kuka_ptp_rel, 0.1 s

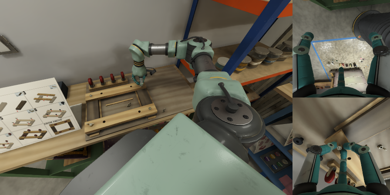R joints 79 59 -89 94 -127 99 92, 500 -379 79, 1 0 -100, -6 100 -1, 15, tips 0 -20 148, 13 7 146, -5 12 143. L joints -10 121 12 122 -89 88 -82, 347 396 282, 0 0 -100, 0 -100 0, 142, tips 0 82 147, 71 -41 147, -71 -41 147. Torso joints 430. Base. Head -42 52. Camera 81 -50 598, 45 -42 -79, -68 -74 0

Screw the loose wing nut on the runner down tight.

R: PTP_REL {A1 -0.35, A2 -0.25, A3 0.68, A4 -0.31, A5 -0.56, A6 0.82, A7 4.88}
R: GRIP(15.7)
